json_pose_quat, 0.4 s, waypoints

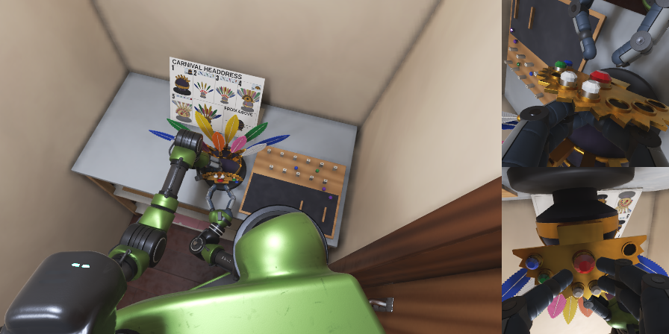R 463 -206 917, 94 -34 8, 34 94 -1, 26, tips 0 -22 146, 12 20 146, -12 20 147. L 526 -223 954, -20 -54 -82, 25 78 -57, 0, tips 0 2 140, 12 -1 146, -12 -2 145. Base. Camera 33 -152 2022, 39 -17 -91, -39 -92 0
{"right": {"position": [0.463, -0.206, 0.917], "rotation": [0.723, 0.114, 0.668, -0.131], "gripper": 0.026, "thumb": [0.000, -0.022, 0.146], "index": [0.012, 0.020, 0.146], "middle": [-0.012, 0.020, 0.147]}, "left": {"position": [0.526, -0.223, 0.954], "rotation": [0.058, -0.149, -0.942, 0.296], "gripper": 0.000, "thumb": [0.000, 0.002, 0.140], "index": [0.012, -0.001, 0.146], "middle": [-0.012, -0.002, 0.145]}, "base": [0.000, 0.000, 0.000]}

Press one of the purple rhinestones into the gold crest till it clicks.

{"right": {"position": [0.429, -0.277, 0.888], "rotation": [0.636, 0.170, 0.741, -0.133], "gripper": 0.025, "thumb": [0.000, -0.021, 0.145], "index": [0.012, 0.020, 0.147]}, "left": {"thumb": [0.000, 0.009, 0.143], "index": [0.012, -0.004, 0.146], "middle": [-0.012, -0.004, 0.146]}}
